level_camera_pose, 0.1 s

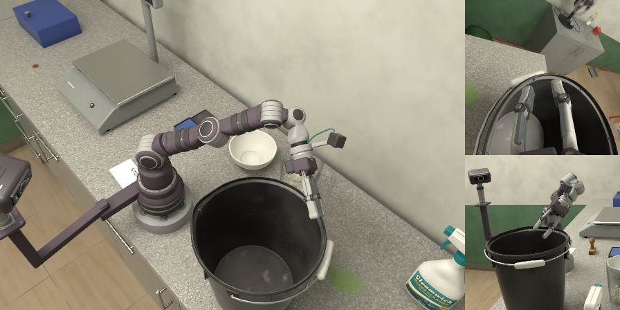R 169 656 432, 22 51 -83, -50 -67 -55, 24. Camera 1891, 1 75 66, 100 -1 0
R542664358522551417450433445024

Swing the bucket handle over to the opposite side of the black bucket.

R547664368523539411462419455028
